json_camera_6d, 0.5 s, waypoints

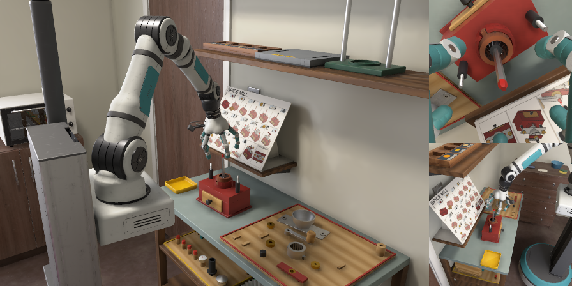R 25 23 1579, 18 86 47, 74 -44 51, 112, tips 0 -64 146, 60 -19 147, 38 52 146, -37 51 147, -60 -19 146. Camera 818, 0 -94 -34
{"arm": {"position": [0.025, 0.023, 1.579], "rotation": [-0.649, -0.257, 0.716, 0.738, -0.439, 0.512], "gripper": 0.112, "thumb": [0.000, -0.064, 0.146], "index": [0.060, -0.019, 0.147], "middle": [0.038, 0.052, 0.146], "ring": [-0.037, 0.051, 0.147], "little": [-0.060, -0.019, 0.146]}}

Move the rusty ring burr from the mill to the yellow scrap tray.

{"arm": {"position": [0.046, 0.077, 1.618], "rotation": [-0.651, -0.258, 0.714, 0.737, -0.439, 0.513], "gripper": 0.112, "thumb": [0.000, -0.064, 0.146], "index": [0.060, -0.020, 0.147], "middle": [0.038, 0.052, 0.146], "ring": [-0.037, 0.051, 0.147], "little": [-0.060, -0.020, 0.146]}}
